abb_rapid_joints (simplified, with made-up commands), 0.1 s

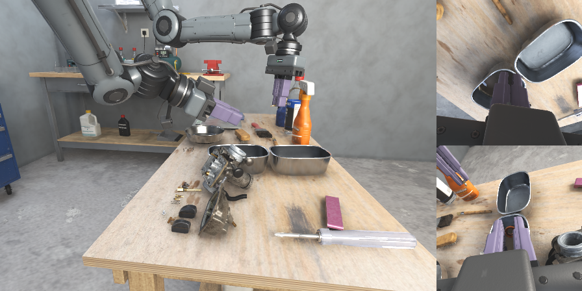R joints 42 36 -122 101 58 -34 66, 409 -70 160, 81 40 -43, 31 -92 -25, 15. L joints 22 -11 -11 72 -4 -100 63, 528 71 176, -8 -7 -99, 70 -72 -1, 5. Torso joints 549. Base. Camera 440 -631 276, -11 94 -32, 99 12 1
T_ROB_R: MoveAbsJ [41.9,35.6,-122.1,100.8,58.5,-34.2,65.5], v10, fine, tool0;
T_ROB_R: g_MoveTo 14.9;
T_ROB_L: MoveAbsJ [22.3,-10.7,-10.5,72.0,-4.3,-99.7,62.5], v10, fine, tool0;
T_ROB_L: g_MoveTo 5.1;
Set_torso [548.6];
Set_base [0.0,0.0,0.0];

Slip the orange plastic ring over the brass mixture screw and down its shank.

T_ROB_R: MoveAbsJ [35.4,26.1,-116.9,87.2,69.5,-24.8,66.1], v600, fine, tool0;
T_ROB_R: g_MoveTo 9.0;
T_ROB_L: MoveAbsJ [28.6,-13.7,-3.8,62.5,-9.9,-102.2,52.2], v400, fine, tool0;
T_ROB_L: g_MoveTo 4.5;
Set_torso [549.9];
Set_base [-0.1,0.0,0.0];
